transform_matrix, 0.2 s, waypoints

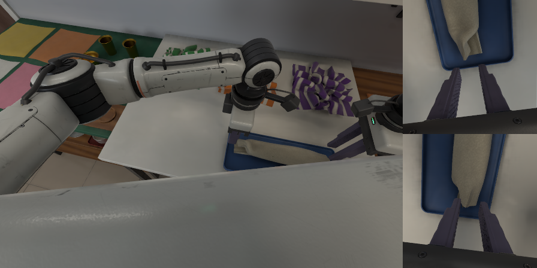R 280 -405 874, 0 0 -100, 94 -33 0, 31. L 364 -128 869, 0 -1 -100, -94 34 -1, 30. Base. Head -6 62. Camera 134 -6 1327, 47 -5 -88, -10 -99 0
right matrix: 0.330 0.944 0.004 0.280 0.944 -0.330 0.004 -0.405 0.005 0.002 -1.000 0.874; gripper: 0.031
left matrix: -0.337 -0.942 0.003 0.364 -0.942 0.337 -0.008 -0.128 0.006 -0.005 -1.000 0.869; gripper: 0.030
base: 0.000 0.000 0.000
head: -0.104 1.083

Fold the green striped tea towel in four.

right matrix: 0.328 0.945 0.003 0.284 0.945 -0.328 -0.001 -0.407 0.000 0.004 -1.000 0.890
left matrix: -0.335 -0.942 0.003 0.370 -0.942 0.335 0.002 -0.094 -0.003 -0.002 -1.000 0.881
base: -0.001 0.000 0.000
head: -0.103 1.081
